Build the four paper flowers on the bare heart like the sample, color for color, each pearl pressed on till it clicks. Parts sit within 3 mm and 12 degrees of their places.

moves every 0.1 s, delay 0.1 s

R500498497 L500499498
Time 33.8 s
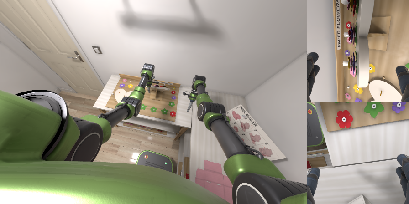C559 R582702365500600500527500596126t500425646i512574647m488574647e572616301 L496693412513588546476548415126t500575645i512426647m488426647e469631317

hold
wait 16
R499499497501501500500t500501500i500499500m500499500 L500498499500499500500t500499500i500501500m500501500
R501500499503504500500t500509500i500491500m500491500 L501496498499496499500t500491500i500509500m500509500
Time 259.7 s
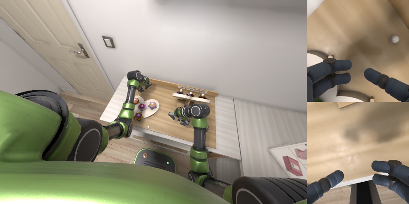C559 R545674313500600500590500457042t500470630i512529631m488529631e559655228 L482685393493599512589501545019t500519629i512482630m488482630e458647294

L520516538506514506500
L516516528505511505500
L508511515503507503500
L503505506
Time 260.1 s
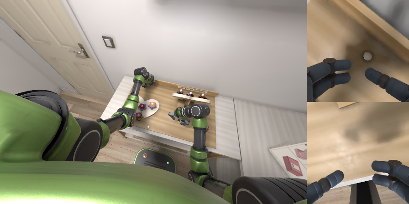C559 R545674313500600500590500457042t500470630i512529631m488529631e559655227 L490691407488597520596506528020t500519630i512482631m488482631e462641306

hold
L500499499
hold
L501500500
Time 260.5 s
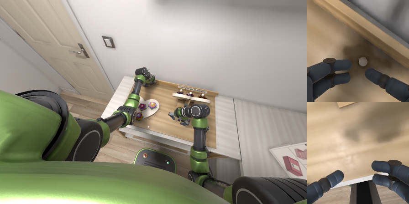C559 R545674313500600500590500457042t500470630i512529631m488529631e559655228 L491693409488597522597506525020t500519630i512482631m488482631e463640308

L502505505
L504510509
L504513509
L503512505
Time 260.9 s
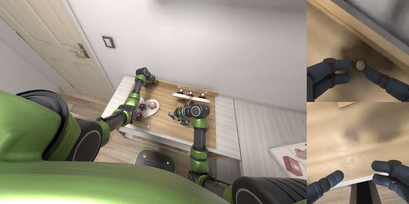C559 R545674313500600500590500457042t500470630i512529631m488529631e559655228 L491695411488597522597506525020t500519630i512482631m488482631e463639309

L501510502
L500507500
L500504499
hold
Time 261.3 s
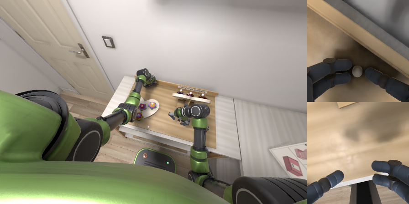C559 R545674313500600500590500457042t500470630i512529631m488529631e559655228 L492699413488597522597506525020t500519630i512482631m488482631e464637311

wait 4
L500501499
hold
hold
hold
L499500498t500495500i500505500m500505500
hold
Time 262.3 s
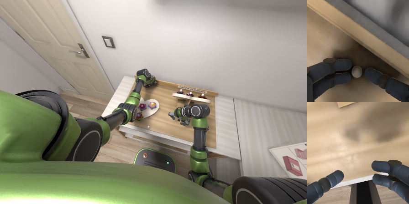C559 R545674313500600500590500457042t500470630i512529631m488529631e559655228 L492699413488597522597506525018t500518629i512483631m488483631e464637311

Lt500495500i500505500m500505500
Lt500495500i500505500m500505500
Lt500495500i500505500m500505500
Lt500498500i500505500m500502500
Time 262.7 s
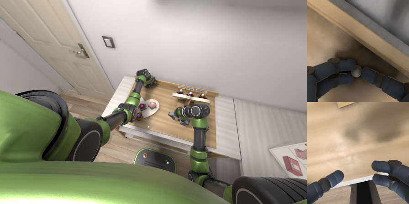C559 R545674313500600500590500457042t500470630i512529631m488529631e559655228 L492699412488597522597506525008t500513629i512489631m488487631e464637311

Li500501500
Lt500498498i500501498m500503498
Lt500497498i500501498
hold
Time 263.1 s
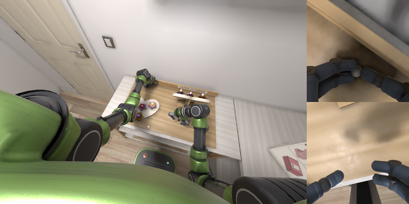C559 R545674313500600500590500457042t500470630i512529631m488529631e559655228 L492699412488597522597506525007t500512629i512490631m488488631e464637311

hold
L500499497
L498499492
L496499486
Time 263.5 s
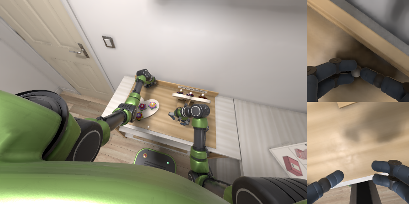C559 R545674313500600500590500457042t500470630i512529631m488529631e559655228 L492699412488597522597506525006t500512629i512490630m488488631e464638311

L493499481
L493500478
L493500481
L495500486
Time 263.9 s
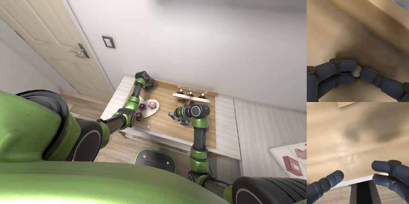C559 R545674313500600500590500457042t500470630i512529631m488529631e559655228 L490699406488597522597506525006t500512629i512490630m488488631e462642305

L497500491
hold
hold
hold
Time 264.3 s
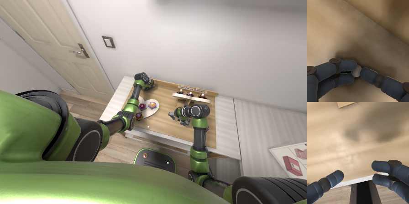C559 R545674313500600500590500457042t500470630i512529631m488529631e559655228 L489699403488597522597506525006t500512629i512490630m488488631e461644301

Lt500498499i500501500m500502499
Lt500499500m500501500
Lt500501500i500499500m500499500
Lt500502500i500498500m500498500
Lt500504500i500496500m500496500
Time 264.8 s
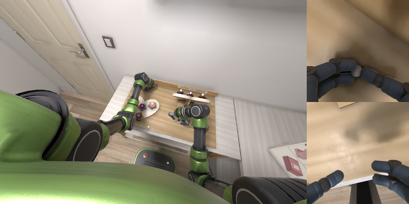C559 R545674313500600500590500457042t500470630i512529631m488529631e559655228 L489699403488597522597506525007t500513629i512489630m488488631e461644302

Lt500505500i500495500m500495500
Lt500510500i500491500m500490500
Lt500510500m500490500
Lt500509501m500495500
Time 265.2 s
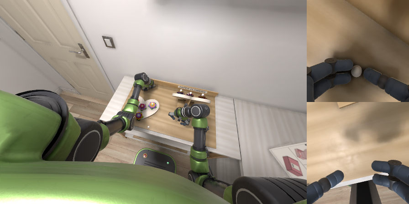C559 R545674313500600500590500457042t500470630i512529631m488529631e559655228 L489699403488597522597506525021t500519628i512483630m488481630e461644301

Lt500506501m500500501
Lm500502500
L500498499t500503502
L500494499t500503501
L500488499t500499500i500502500m500502500
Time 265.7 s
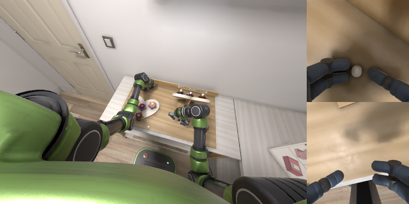C559 R545674313500600500590500457042t500470630i512529631m488529631e559655228 L489699403488597522597506525029t500525629i512479630m488479631e461644301

L500483500499499500500t500495498i500503499m500503499
L500481499496497497500
L500484499492495495500t500500501i500499500m500499500
L500488499489492492500t500500502
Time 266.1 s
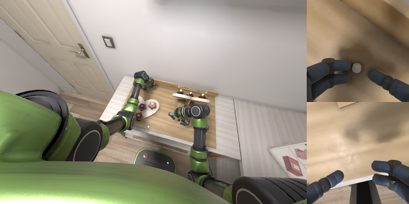C559 R545674313500600500590500457042t500470630i512529631m488529631e559655228 L489694403489597520596506526024t500522628i512481630m488481630e461643302

L500491499487491491500t500500501
L500494499488491492500
L500495499490492494500i500499501
hold
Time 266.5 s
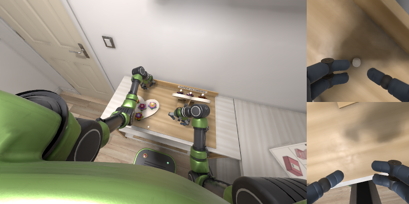C559 R545674313500600500590500457042t500470630i512529631m488529631e559655228 L489691402497600505594501535026t500522629i512480630m488479630e460640308

hold
hold
L499513498500500500500
L498526498
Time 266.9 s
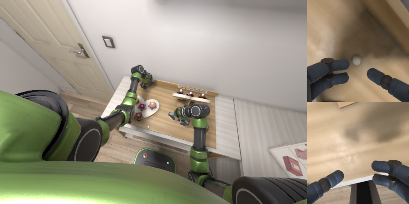C559 R545674313500600500590500457042t500470630i512529631m488529631e559655228 L489691402500600500592500539026t500522629i512479631m488479630e460639309

L498529498
L499519499
L500508499
hold
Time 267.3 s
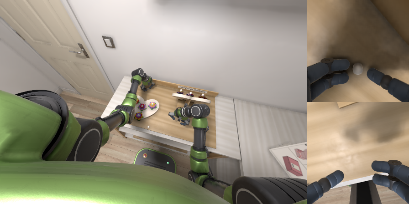C559 R545674313500600500590500457042t500470630i512529631m488529631e559655228 L488699402500600500592500539026t500522629i512479631m488479630e460639309

hold
Lt500496501i500504500m500504501
Li500505500
L500499499t500495500i500505500m500505500
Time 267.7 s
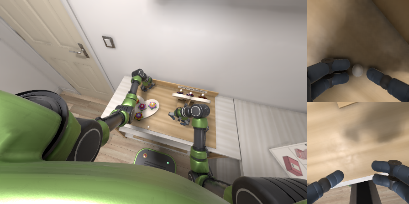C559 R545674313500600500590500457042t500470630i512529631m488529631e559655228 L489700402500600500592500539023t500521630i512481631m488481631e460639309

Lt500495500i500505500m500506500
L499498499t500495500i500505500m500505500
L500495499t500495500i500505500m500505500
L500491499t500495500i500505500m500505500
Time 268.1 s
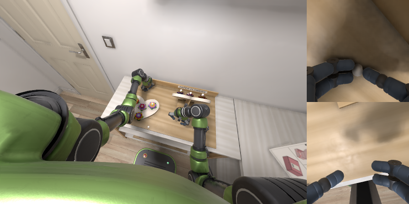C559 R545674313500600500590500457042t500470630i512529631m488529631e559655228 L488699402500600500592500539010t500514630i512488631m488488631e460639309

L500487497t500497500i500505500m500505500
L499482489500499500500t500500499i500500499m500505499
L498478478t500498498i500502498m500501499
L496476461500498500500t500495498i500503498m500501499
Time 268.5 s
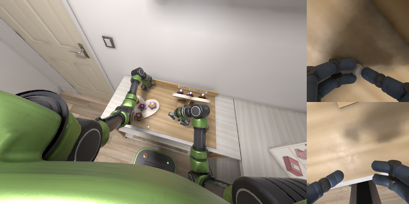C559 R545674313500600500590500457042t500470630i512529631m488529631e559655227 L488695400500600500592500540007t500514630i512489631m488492631e460640308

L495477448499497500500t500496498m500500499
L494478439499497500500m500501499
L494479436499497500500i500504498
L494480436500497500500
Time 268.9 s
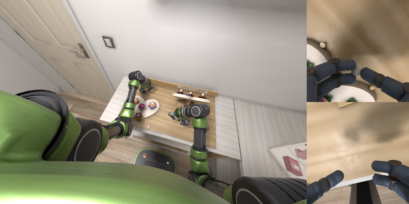C559 R545674313500600500590500457042t500470630i512529631m488529631e559655228 L487687383500600500590500543006t500512629i512488631m488491631e458648294

L493481436499496500500
L492485435499496500500
L491491436499497500500
L492500444499497500500
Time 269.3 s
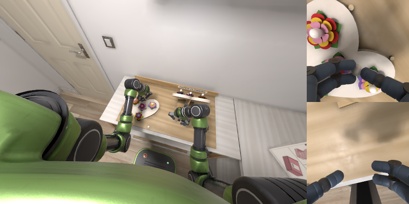C559 R545674313500600500590500457042t500470630i512529631m488529631e559655228 L484681360500600500588500547006t500512629i512489631m488491631e455654274

L493506457
L495507474
hold
hold
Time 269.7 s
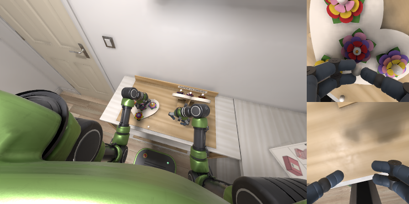C559 R545674314500600500590500457042t500470630i512529631m488529631e559655228 L482682346500600500587500549006t500512629i512489631m488491631e453655258

hold
hold
L494503508
L490507516
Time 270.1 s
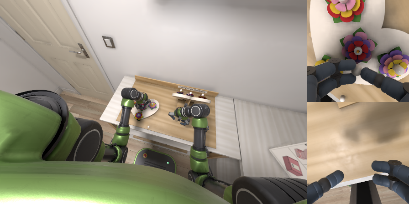C559 R545674314500600500590500457042t500470630i512529631m488529631e559655228 L482682346500600499587500549006t500512629i512489631m488491631e453655258

L490508516
L495508509
L499507502
L500506499
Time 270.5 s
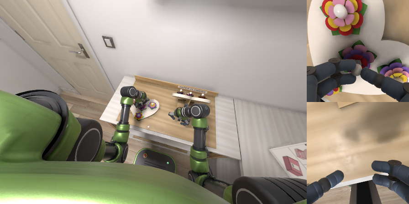C559 R545674314500600500590500457042t500470630i512529631m488529631e559655228 L479685351500600499587500549006t500512629i512489631m488491631e453655261

L500505498
L500505498
L500504499
hold
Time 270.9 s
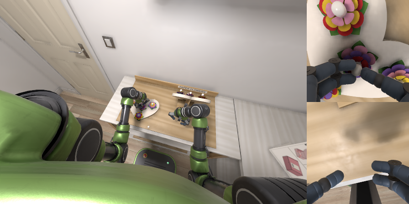C559 R545674314500600500590500457042t500470630i512529631m488529631e559655228 L479688351500600499587500549006t500512629i512489631m488491630e453655260

hold
hold
Lt500499500i500502499m500501500
Lt500499500i500501500m500501500
Lt500501500i500498500m500498500
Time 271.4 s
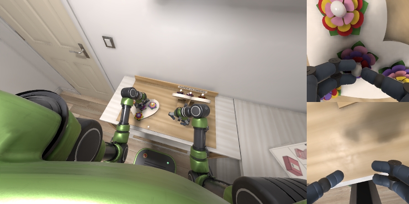C559 R545674314500600500590500457042t500470630i512529631m488529631e559655228 L479688351500600499587500549006t500513629i512489631m488491630e453655261

Lt500503500i500497500m500497500
Lt500504500i500496500m500495500
Lt500508500i500491500m500489500
hold
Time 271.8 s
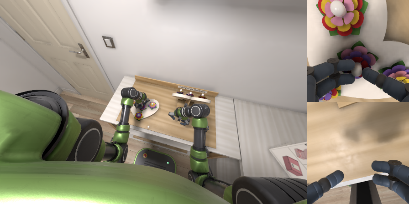C559 R545674314500600500590500457042t500470630i512529631m488529631e559655228 L479688351500600499587500549013t500516630i512485631m488487630e453655260

hold
Li500498500
hold
L499497499
L499493499
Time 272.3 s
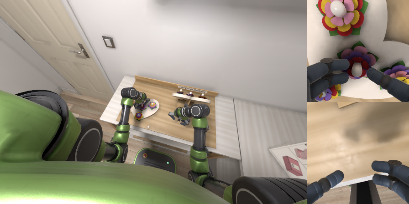C559 R545674314500600500590500457042t500470630i512529631m488529631e559655228 L479688351500600499587500549026t500522630i512479631m488479630e453655260

L499488499
L500485499
L505486502
L514490507
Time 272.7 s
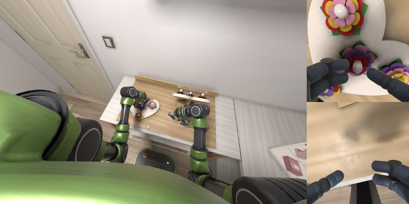C559 R545674314500600500590500457042t500470630i512529631m488529631e559655228 L479684351500600500587500549026t500522630i512479631m488479630e453655262

L519498510
L519505510
L513510507
L507512503501500500500
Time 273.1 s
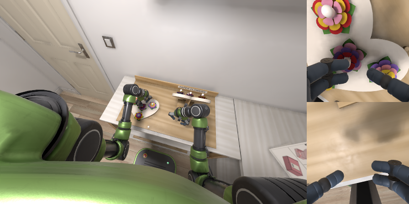C559 R545674314500600500590500457042t500470630i512529631m488529631e559655228 L484683354500600499587500549026t500522630i512479631m488479630e454655265

L502512500
L500514499
L500514499
L500517499m500499502
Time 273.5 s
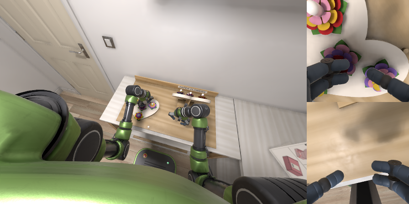C559 R545674314500600500590500457042t500470630i512529631m488529631e559655228 L486687356500600500587500549025t500522630i512480630m488480629e454655266

L500519499
L499521498m500499504
L499523498i500499504
L499523498i500498504m500498506
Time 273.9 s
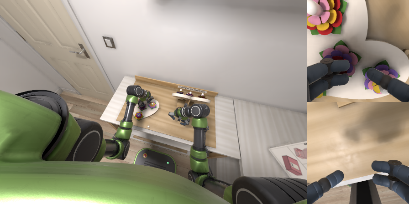C559 R545674314500600500590500457042t500470630i512529631m488529631e559656230 L486688357498600500587502549025t500522630i512480628m488480627e454655268

L499517498500500497500i500498505
L499507498m500498507
L499498498i500498506m500498508
L499492498i500497505
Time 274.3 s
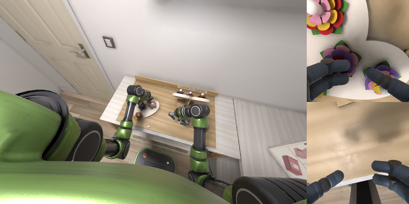C559 R545674314500600500590500457042t500470630i512529631m488529631e559656229 L486687356497600499587503549025t500522630i512480630m488480630e454655267

L498486493m500498505
L495481482m500498502
L495482478i500501498m500500498
L497489484i500501497m500501496
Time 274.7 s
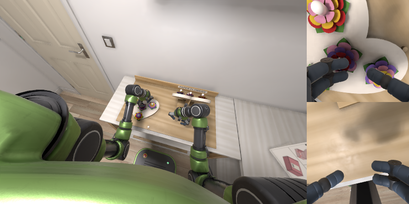C559 R545674313500600500590500457042t500470630i512529631m488529631e559655228 L485684353499600500587501549028t500522630i512477634m488478635e454655264

Li500501497m500501496
L500499499
hold
hold
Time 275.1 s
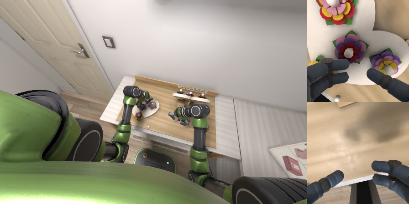C559 R545674314500600500590500457042t500470630i512529631m488529631e559655228 L485681350500600500587500549026t500522630i512479631m488479631e453655262

L503496489500503500500
L506494477500506500500
L511496461500511500500
L513501451500514501500
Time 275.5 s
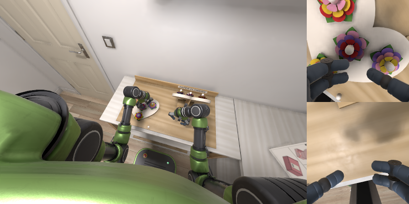C559 R545674314500600500590500457042t500470630i512529631m488529631e559655228 L486680346500600500589500546026t500522630i512479631m488479631e453655259

L514507445500516500500
L512511443500517500500
L510516443499517499500
L507518445499517499500
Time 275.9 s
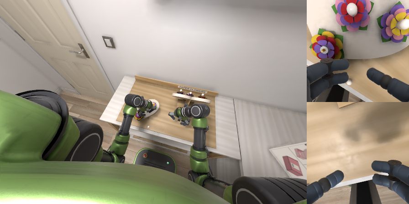C559 R545674314500600500590500457042t500470630i512529631m488529631e559655228 L491682326500600501596500527026t500522630i512479631m488479631e447654242

L505520454499514499500
L503520465500511500500
L502514480500506500500
hold
